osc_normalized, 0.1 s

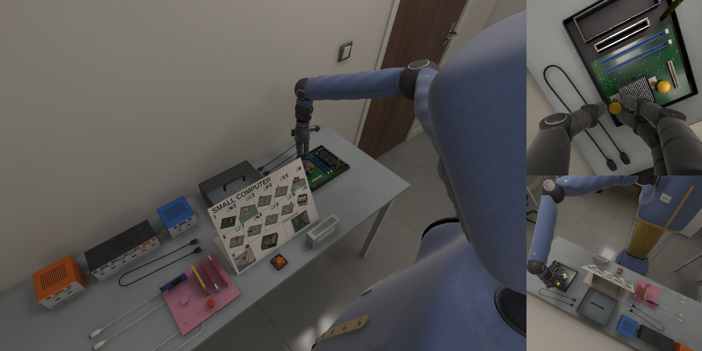R 820 -600 80, 0 0 -100, -84 54 0, 23, tips 0 -23 176, 15 22 178, -15 22 178. Base. Camera 135 196 1065, 52 -42 -74, -65 -76 -3

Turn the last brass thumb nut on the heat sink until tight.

[-0.001, 0.004, 0.004, 0.001, -0.001, 0.297, 0.70, 0.000, 0.000, 0.000, 0.000, 0.000, 0.000, 0.000, 0.000, 0.000, 0.000, 0.000, 0.000]
